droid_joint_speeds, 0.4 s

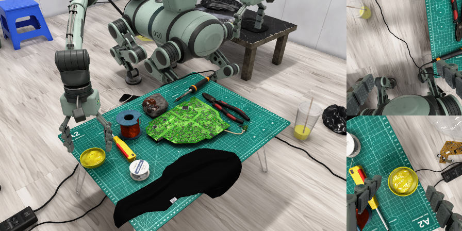R joints 28 58 -16 44 58 -73 9, 489 -716 331, 11 -9 -99, -65 -76 0, 90. L joints 67 15 -78 97 69 -98 79, 480 -43 466, 0 0 -100, 0 -100 0, 116. Torso joints 42. Camera 1059 -913 877, -59 52 -62, 66 75 0

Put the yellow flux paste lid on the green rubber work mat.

[0.07, -0.11, -0.03, -0.22, -0.05, 0.13, -0.11, 0.22, 0.00, 0.00, 0.00, 0.00, 0.00, 0.00, 0.00, 0.00, 0.000]
